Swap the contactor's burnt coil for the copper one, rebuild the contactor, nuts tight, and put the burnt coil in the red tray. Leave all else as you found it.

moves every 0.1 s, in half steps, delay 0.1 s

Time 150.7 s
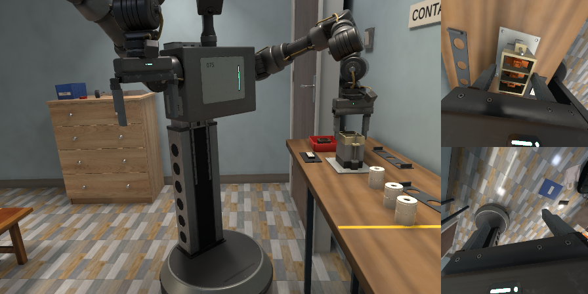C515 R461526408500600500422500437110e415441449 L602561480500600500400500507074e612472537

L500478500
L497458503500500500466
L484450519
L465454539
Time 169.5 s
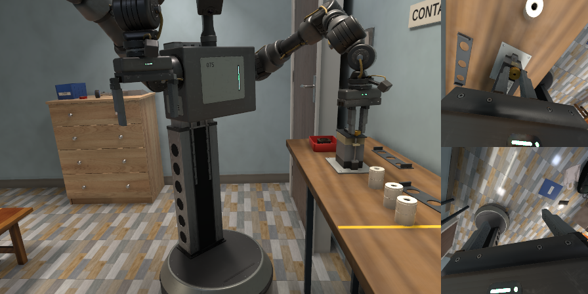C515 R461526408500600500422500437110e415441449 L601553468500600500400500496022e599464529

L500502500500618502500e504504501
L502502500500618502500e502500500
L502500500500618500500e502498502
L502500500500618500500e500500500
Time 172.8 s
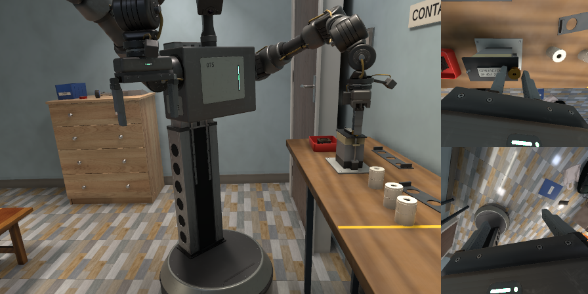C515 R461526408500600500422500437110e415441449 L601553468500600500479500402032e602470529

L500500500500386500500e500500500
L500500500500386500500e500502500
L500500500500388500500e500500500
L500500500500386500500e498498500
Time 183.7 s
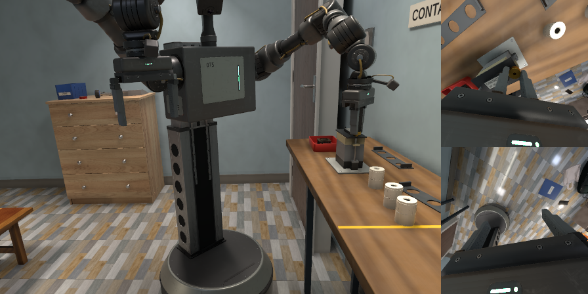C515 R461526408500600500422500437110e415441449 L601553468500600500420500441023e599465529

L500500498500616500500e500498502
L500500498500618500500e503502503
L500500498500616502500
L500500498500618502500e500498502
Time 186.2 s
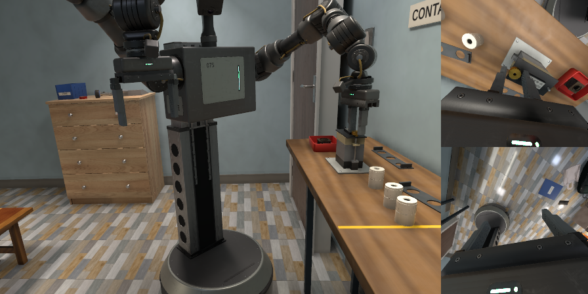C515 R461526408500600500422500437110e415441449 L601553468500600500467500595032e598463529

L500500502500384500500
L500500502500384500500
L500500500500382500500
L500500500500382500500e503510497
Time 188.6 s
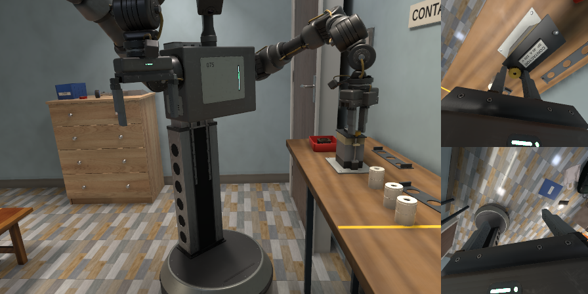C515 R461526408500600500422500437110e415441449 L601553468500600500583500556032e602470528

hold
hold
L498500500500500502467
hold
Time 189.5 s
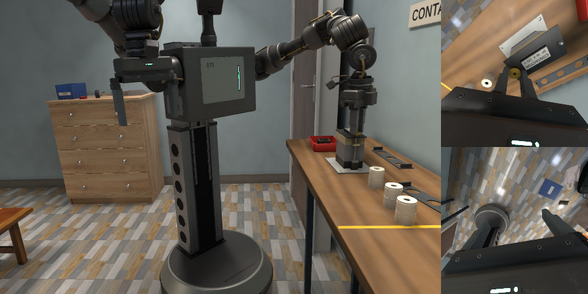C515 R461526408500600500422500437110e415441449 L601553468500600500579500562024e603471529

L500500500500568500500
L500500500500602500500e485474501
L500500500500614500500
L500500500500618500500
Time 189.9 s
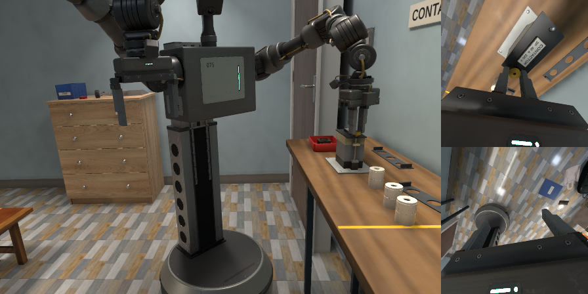C515 R461526408500600500422500437110e415441449 L601553468500600500596500526024e601468529

L500500500500618500500
L500500500500618500500e495490503
L502500500500616500500e500498502
L502500500500616500500e502502500
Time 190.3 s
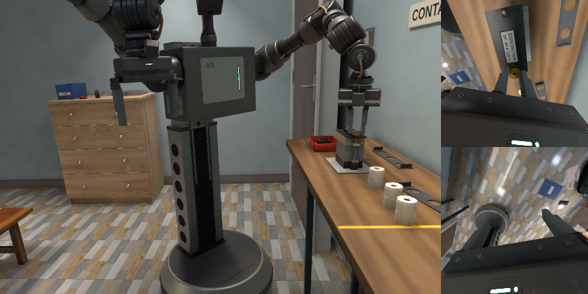C515 R461526408500600500422500437110e415441449 L601553468500600500579500438024e599465529

L502500500500618500500e503502503
L502500500500618500500e502502500
L502500500500618500500e502500502
L502500500500618500500e502500502
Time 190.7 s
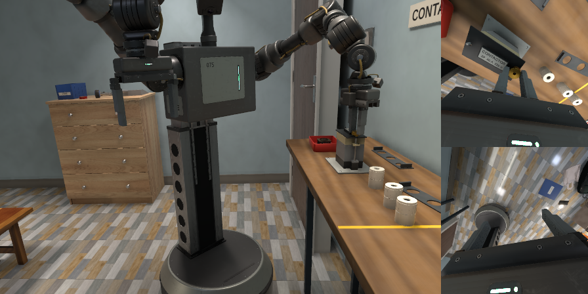C515 R461526408500600500422500437110e415441449 L601553468500600500518500402024e599465529

L502500500500618500500
L502500500500616500500e498496502
L502500498500618500500e500502500
L502500498500618502500e504504501
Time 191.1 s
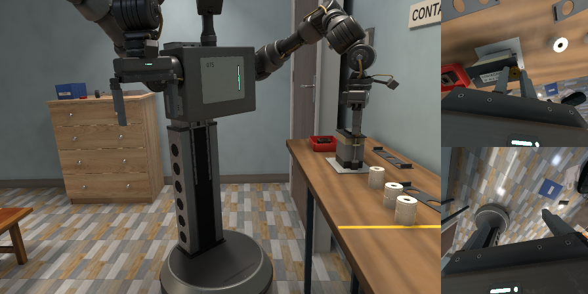C515 R461526408500600500422500437110e415441449 L601553468500600500440500420024e599464529

L500500498500616502500e502502500
L500500498498616500500e502498502
L500500498498618502500e503500503
L500500498500618502500e503502503
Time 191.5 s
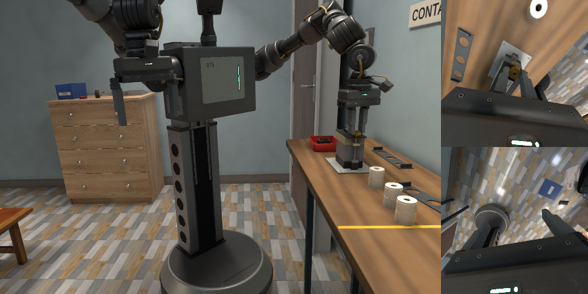C515 R461526408500600500422500437110e415441449 L601553468500600500400500500024e599464529

L500500498500616500500e502502500
L500500500500616500500e500500500
L500500500500618500500e500500500
L500500500500620500500e498498500
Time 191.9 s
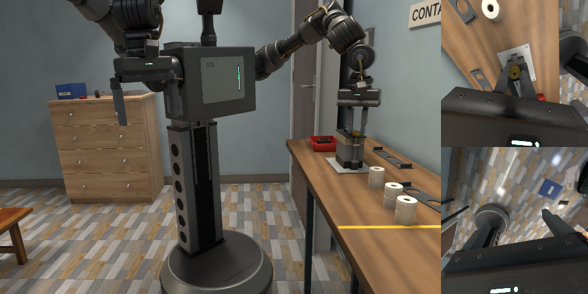C515 R462526408500600500422500437110e415441449 L601554468500600500424500565024e599465529

L500500500500620502500
L500500500500618502500e490488498
L500500500500618500500
L500500500500592500500
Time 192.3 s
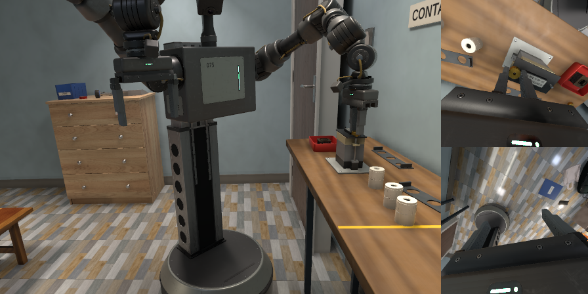C515 R461526408500600500422500437110e415441449 L601554468500600500498500600024e598463529

L500500500500548500500
hold
hold
hold
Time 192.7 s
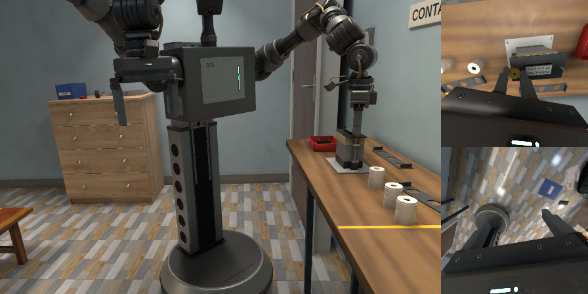C515 R461526408500600500422500437110e415441449 L601554468500600500539500592023e596461529

L500500500500500500510
L500500500500500500509
hold
hold
L500488500500492500500
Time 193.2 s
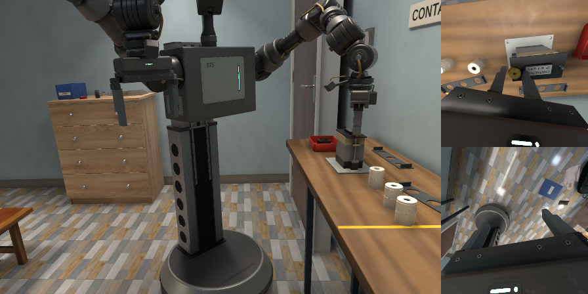C515 R461526408500600500422500437110e415441449 L601554468500600500539500592032e596461529

L500468500500476500500
L508462520500464500505
L522472558500458500500
L533490591500458500500
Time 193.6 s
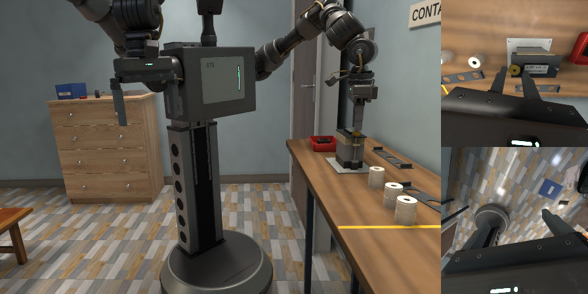C515 R461526408500600500422500437110e415441449 L602549469500600500525500597035e597459530

L542508608500460500500
L541520610500460500500
L540528607500460500500e582524594
L538530605500458500500e577532595
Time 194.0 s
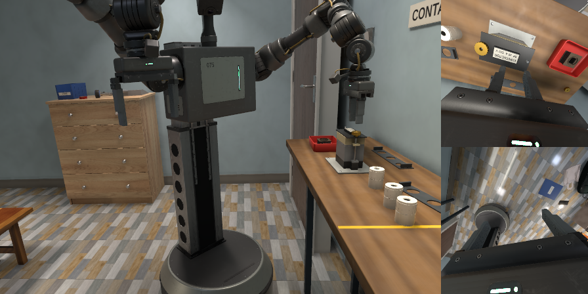C515 R462526408500600500422500437110e415441449 L609549489500600500497500600037e611456548

L540534605500458500500
L538534605502460500500
L538536607502460500500e554544596
L538536605500460500500
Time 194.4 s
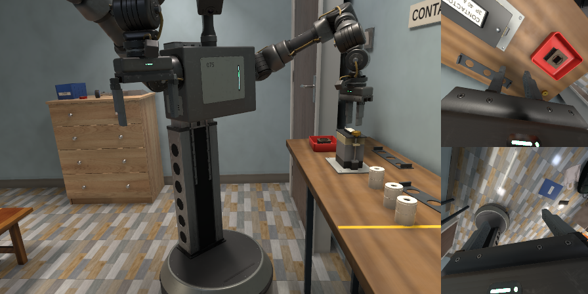C515 R462526408500600500422500437110e415441449 L617556510500600500468500595037e625462567

L540538605500458500500
L540538605502460500500
L538540605502460500500
L537542602500460500500
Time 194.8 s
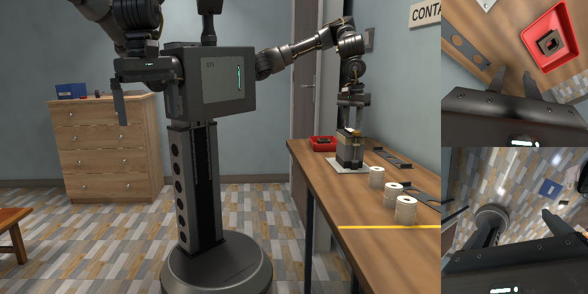C515 R462526408500600500422500437110e415441449 L626564531500600500442500582037e634471587

L537546600500458500500
L532546587500458500500
L525544565500460500500
L514532538502468500500e499518531
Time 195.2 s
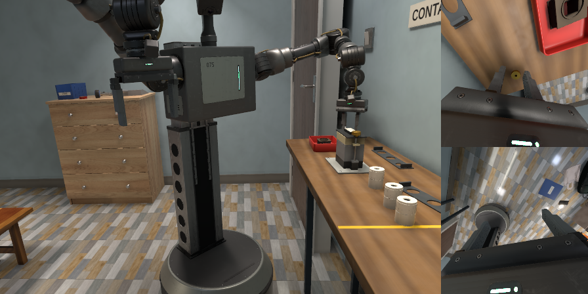C515 R462526408500600500422500437110e415441449 L634574553499600499419500559037e636482610

L505516515
L500502502500496498500
hold
hold
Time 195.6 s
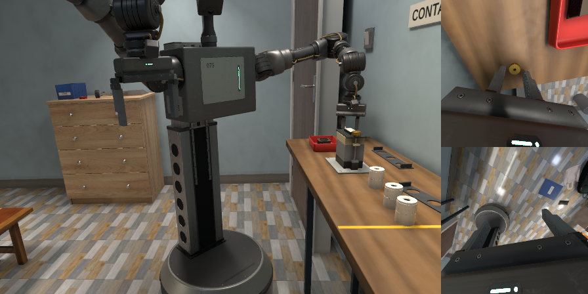C515 R461526408500600500422500437110e415441449 L635577556500600500413500550037e636483612

L502510500500484500500
L500522500500468500500e506528501
L500526500500460500500
L500522500500462500500
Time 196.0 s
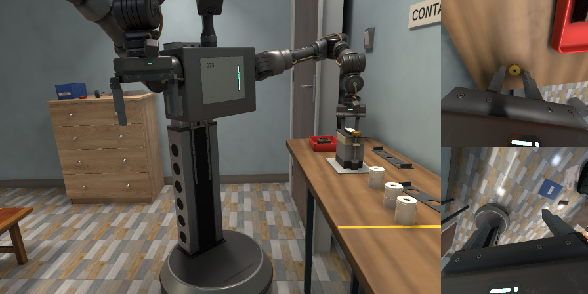C515 R461526408500600500422500437110e415441449 L635579556500600500408500540037e637485611

L500512498500476500500
hold
hold
L500498500500500500462
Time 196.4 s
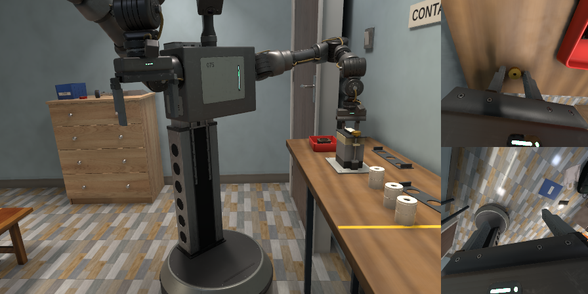C515 R461526408500600500422500437110e415441449 L635582556500600500403500523037e637488611

hold
L500500502
hold
hold
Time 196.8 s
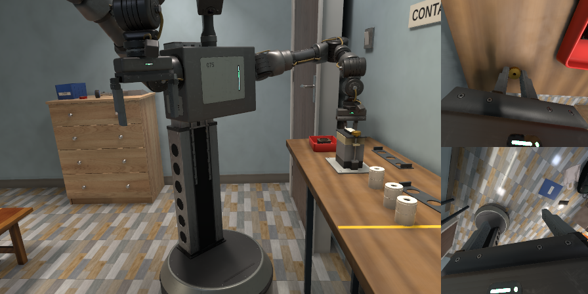C515 R461526408500600500422500437110e415441449 L635582556500600500403500523024e637488611

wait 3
L500474500500484500500
L497446495500468500500
L486422472500460500500
L471414444500460500500
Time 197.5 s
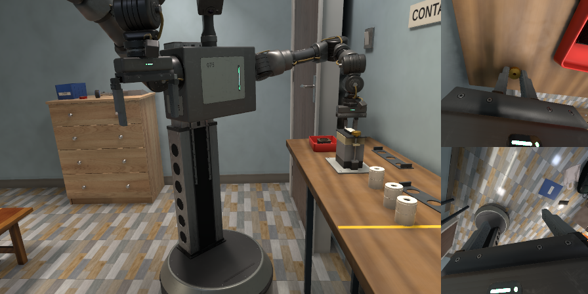C515 R462526408500600500422500437110e415441449 L635577556500600500401500512024e637486612

L462420422502460500500e494440425
L457434408502458500500e490438408
L454450402500458500500e481436400
L451460399500460500500e478446397
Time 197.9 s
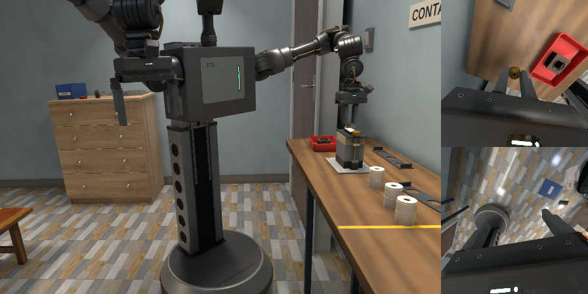C515 R461526408500600500422500437110e415441449 L628561542500600501401500484024e635475599

L450466401500460500500e475460398
L449470397498458500500e474472398
L449474397498458500500e469480401
L449476397500460500500e463484400
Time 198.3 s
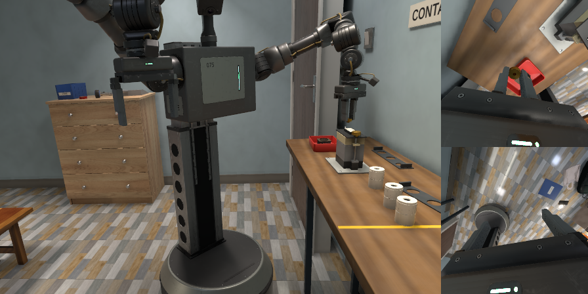C515 R461526408500600500422500437110e415441449 L618554521500600500410500456024e630466578

L448478394500460502500e453478399
L451480399500460500500e445474406
L461490420498460500500e455488425
L472500443498462500500e471504446
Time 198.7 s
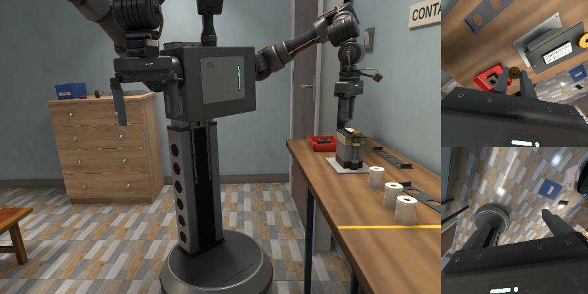C515 R462526408500600500422500437110e415441449 L607549500500600501426500433024e621461557

L486504470498474500500
hold
hold
L500500502
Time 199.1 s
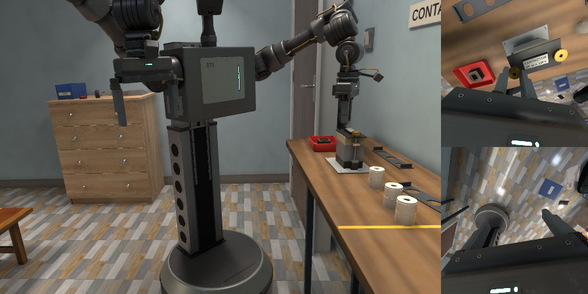C515 R462526408500600500422500437110e415441449 L603550492500600500440500420024e617462550

hold
L500500500500476500500
L502500500500432500500e502502500
L502500500500398500500e498496500
